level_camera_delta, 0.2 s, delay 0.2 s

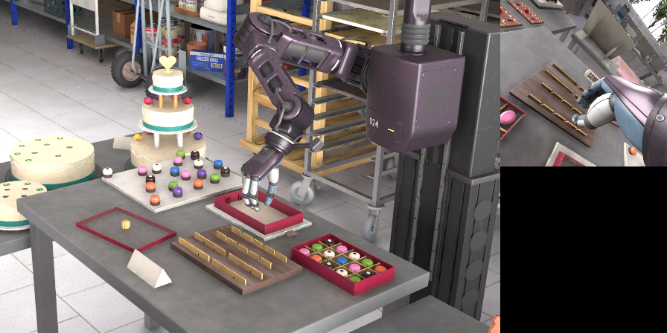R 44 714 1588, 0 100 0, -78 1 -63, 20, tips 13 23 105, 20 55 106, 5 55 106, -8 34 56, -18 33 50. Base. Camera 828, 1 37 93, 100 -3 0

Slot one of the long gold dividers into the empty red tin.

R497549497499500500487t500504499i500496499m500497499r500500499l500500500
